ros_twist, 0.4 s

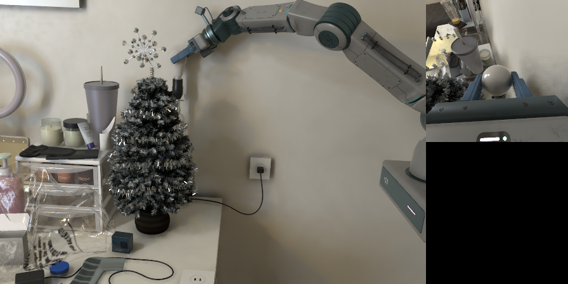R 815 -291 505, 81 -13 -58, -17 -99 -1, 55. Camera 622 1154 668, 5 -96 -29, -100 -6 4

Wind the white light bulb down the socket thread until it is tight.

twist: {linear: {x: 0.000, y: -0.001, z: -0.007}, angular: {x: -0.01, y: 0.02, z: -0.48}}
gripper: {position: 0.050}
